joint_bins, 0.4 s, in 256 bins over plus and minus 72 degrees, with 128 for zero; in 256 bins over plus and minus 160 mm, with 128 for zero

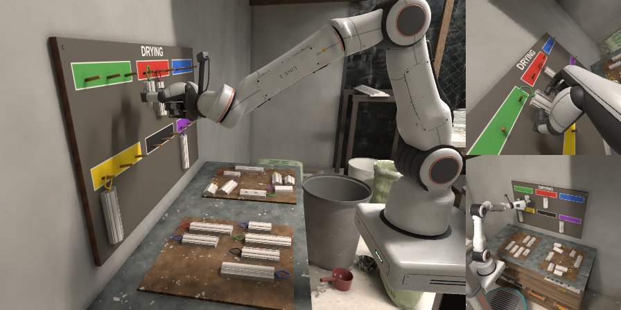R joints -9 17 104 87 -66 54, 813 -71 1285, 100 -8 -3, -8 -100 -2, 25, tips 23 35 155, 24 98 156, 9 64 89, -14 61 80, -31 59 72. Torso joints 534. Base. Camera 490 741 1382, 9 -94 -32, -100 -9 -1

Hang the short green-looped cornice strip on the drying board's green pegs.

128 130 125 130 126 128 19 128 128 128 128 128 128 128 128 128 128 128 128 128 128 128 128 128 128 128
